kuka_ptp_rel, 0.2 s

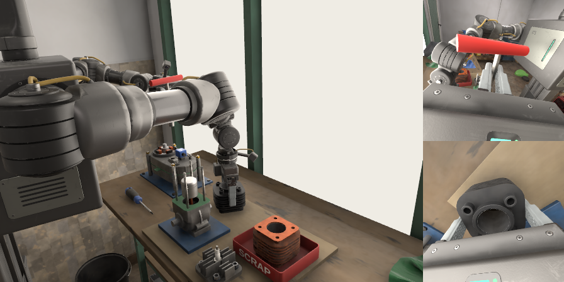R joints 88 -21 -121 51 -64 18 4, 542 83 58, -1 0 -100, -31 -95 0, 100. L joints 97 72 -111 112 7 63 -98, 420 236 392, -22 -98 0, -98 22 0, 9. Torso joints 821. Base. Camera 98 -724 565, 41 85 -32, 89 -46 -6

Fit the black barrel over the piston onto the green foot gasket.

R: PTP_REL {A1 5.18, A2 1.44, A3 1.66, A4 5.64, A5 -0.87, A6 1.70, A7 3.20}
R: GRIP(89.9)
L: PTP_REL {A1 0.73, A2 0.46, A3 0.39, A4 0.84, A5 -0.34, A6 -0.39, A7 0.63}
L: GRIP(4.4)
SET_torso({t1 -5.2})
